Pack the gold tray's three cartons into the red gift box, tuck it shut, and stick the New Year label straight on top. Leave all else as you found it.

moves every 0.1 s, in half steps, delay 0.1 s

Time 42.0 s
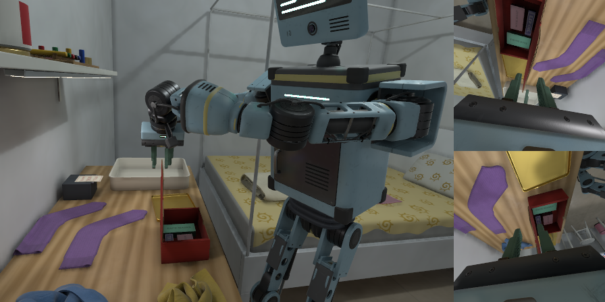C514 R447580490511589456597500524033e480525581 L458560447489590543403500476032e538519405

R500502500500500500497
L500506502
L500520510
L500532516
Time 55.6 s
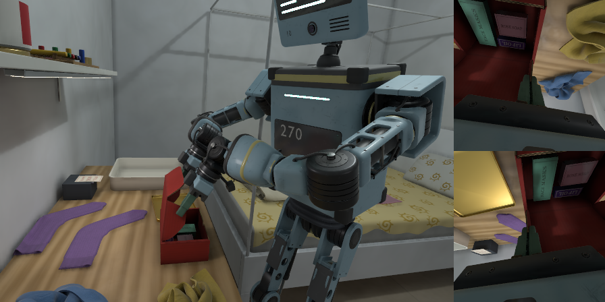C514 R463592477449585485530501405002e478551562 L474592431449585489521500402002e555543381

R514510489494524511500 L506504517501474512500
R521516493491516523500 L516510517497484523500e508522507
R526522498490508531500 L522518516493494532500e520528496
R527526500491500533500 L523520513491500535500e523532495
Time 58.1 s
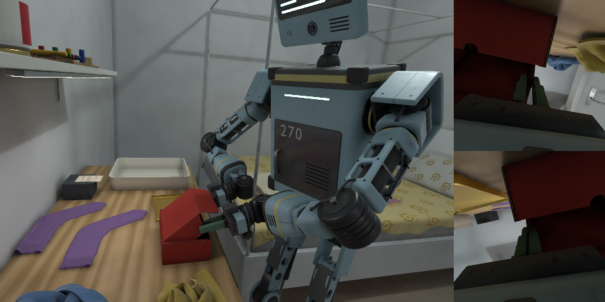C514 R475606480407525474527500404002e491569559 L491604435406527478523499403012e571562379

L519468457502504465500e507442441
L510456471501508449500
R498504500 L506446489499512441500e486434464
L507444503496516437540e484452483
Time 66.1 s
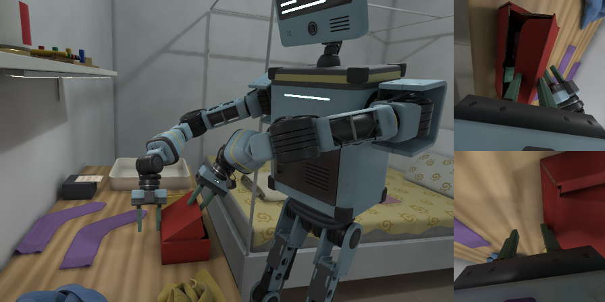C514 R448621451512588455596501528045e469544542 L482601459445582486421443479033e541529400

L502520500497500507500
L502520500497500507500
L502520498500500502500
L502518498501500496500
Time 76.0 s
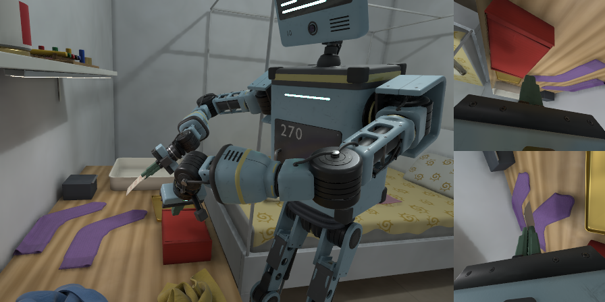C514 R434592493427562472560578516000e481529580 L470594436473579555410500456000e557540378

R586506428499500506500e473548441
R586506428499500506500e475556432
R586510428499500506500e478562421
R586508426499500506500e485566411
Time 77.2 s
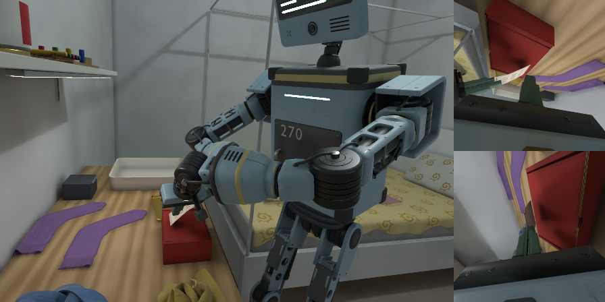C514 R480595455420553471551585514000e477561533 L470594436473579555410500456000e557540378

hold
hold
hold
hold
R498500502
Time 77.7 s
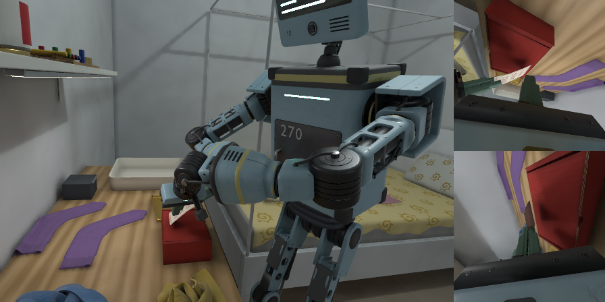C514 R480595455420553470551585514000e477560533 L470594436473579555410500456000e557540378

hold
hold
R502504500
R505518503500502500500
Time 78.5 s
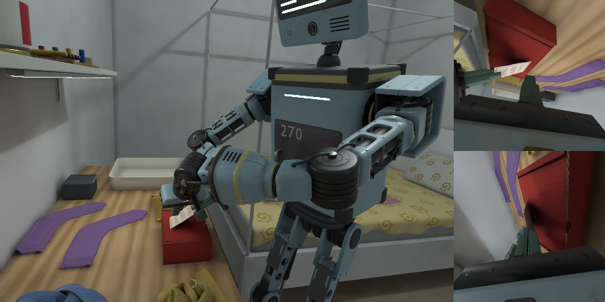C514 R482604456419552473551585513000e481565533 L469597440473579556410500456000e555542381

R507530505 L490542557500502500500e477514544
R507526503 L489542560
R509524502 L488542558
R504516501 L493538544
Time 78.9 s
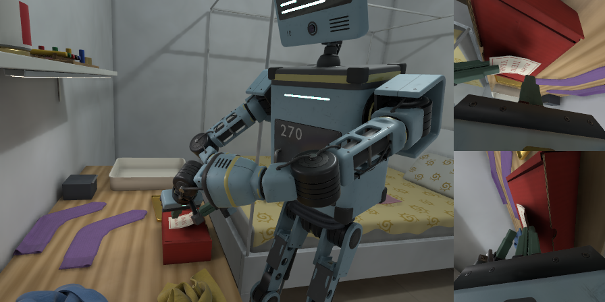C514 R484610457419552473551585512000e483567533 L467606453474579556410501457000e550546392

L496532528
L499530513
R500500500500500498512 L499528504
L500518498
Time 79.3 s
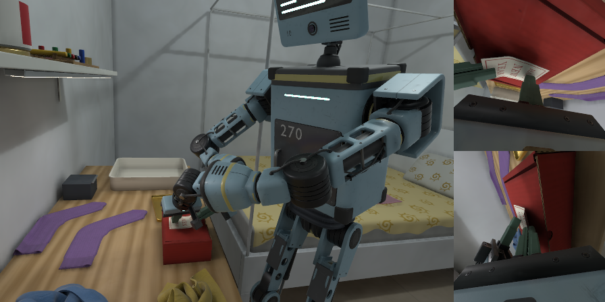C514 R484610457419552473551585512000e483567534 L466611457473578556410500456000e550549397

L500516498
R502502500500500500500
hold
hold
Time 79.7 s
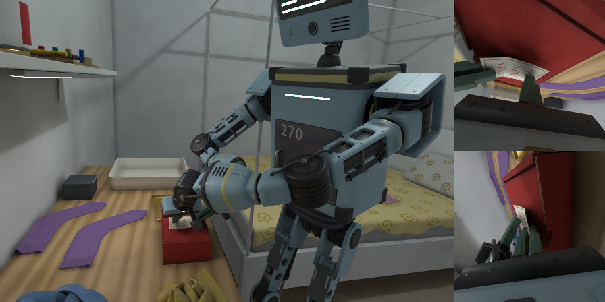C514 R484610457419553473551585512012e483568534 L466612457473578557410500456000e550549397

R500496500
R513486505
R524476515e500498498
R516470537e492488520
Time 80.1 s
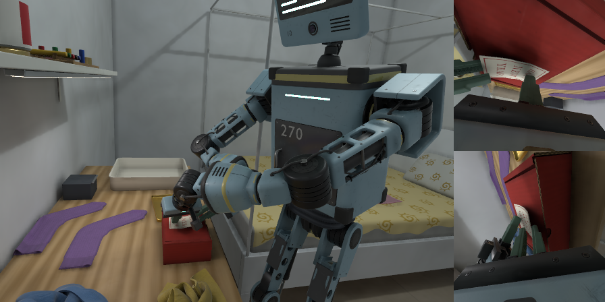C514 R488608459419553473551585512012e483568533 L466612456473578557410500456000e550549397

R494466559500500500533e484476549 L500514498
R473466573e479464572 L502502500
R458466577e478450587 L504492499
R445466574e482436594 L515484503
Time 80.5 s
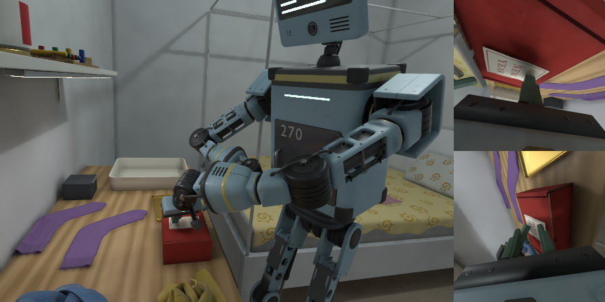C514 R483601473420553473552585512046e479560548 L467611457473578556410501456000e550549395

R436470571e489426597 L528482506
R430474571e497420599 L537496508500502500500
R431478566e508422592 L532510507
R440480554e512432575 L519520504
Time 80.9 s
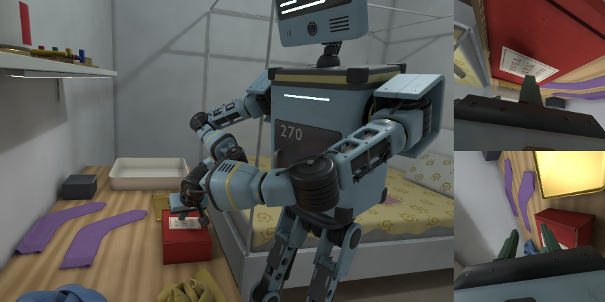C514 R469595488419553473551585512045e478544569 L473610458473579556410500457000e553549390

R456486540 L509526502
R476494522 L502520500
R492498508 L502510500
L502500500
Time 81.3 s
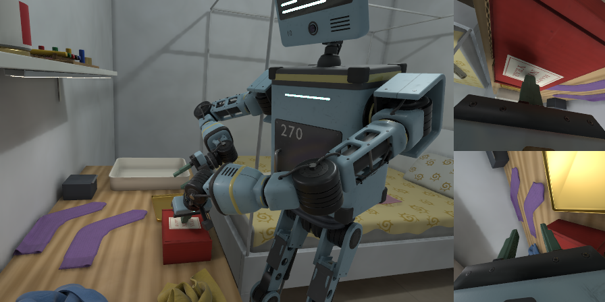C514 R463593494419553473551585512045e480537576 L474612458473578556410500457000e554550390

L506488501
L517482504
L526482507
L532498507e509492477
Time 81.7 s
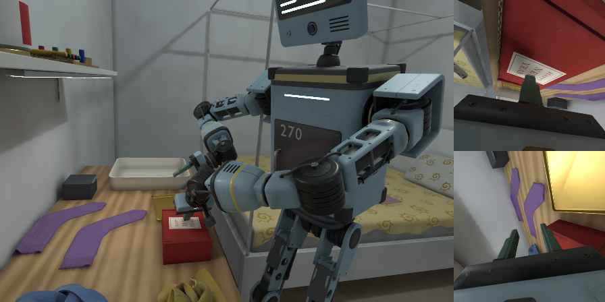C514 R462592494419552473551585512045e480537576 L477609459473579556410500457000e555549387

R500502500 L532510507
L522520505
L509524502
L502518500
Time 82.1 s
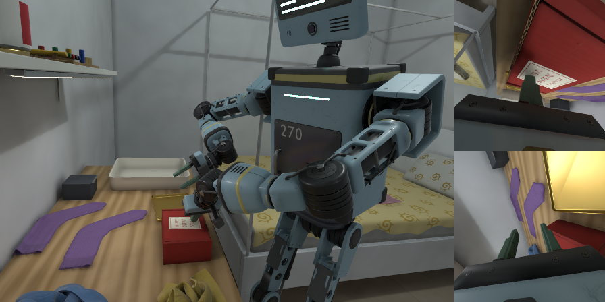C514 R462593494419552473551585512045e480537576 L482612460473579556410500457000e556549385

hold
hold
hold
L502486498
L504460491498500498540
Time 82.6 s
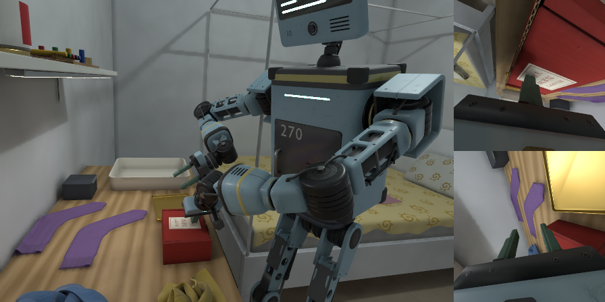C514 R463593494419553473551585512045e480537576 L482612460473578556410500457000e557549384

L505440474500500500540
L513438456500500500538
L520440434e530462442
L527444418e541460436
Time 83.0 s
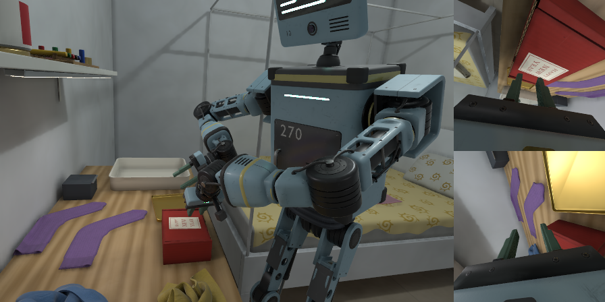C514 R462593494419552473551585512045e480537576 L484600453473579556410500457043e560542375

L528444412
L529446416
L525456427
L517466445
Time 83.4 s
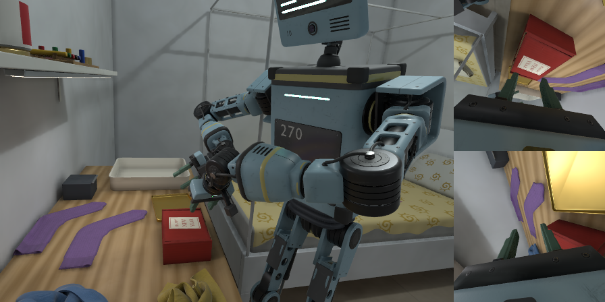C514 R462593494419553473551585512045e480537576 L490588434473579555410500457045e571535362

L510482471
hold
hold
hold
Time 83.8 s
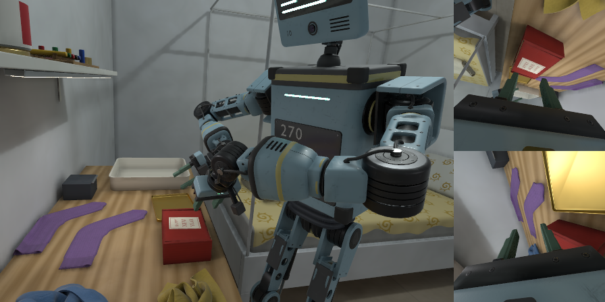C514 R462593494419553473551585512045e480537576 L492585429473579556410500457045e573534360

hold
hold
hold
hold
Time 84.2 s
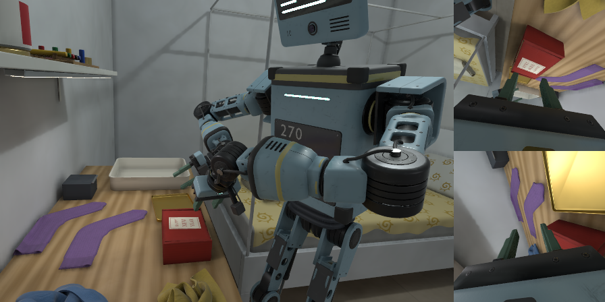C514 R462593494419553473551585512045e480537576 L492585429474579556410500457045e573534360

hold
hold
hold
hold
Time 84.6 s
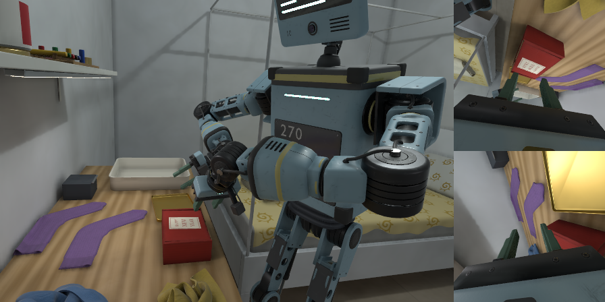C514 R462593494419553473551585512045e480537576 L492585429474579556410500457045e573534360

done
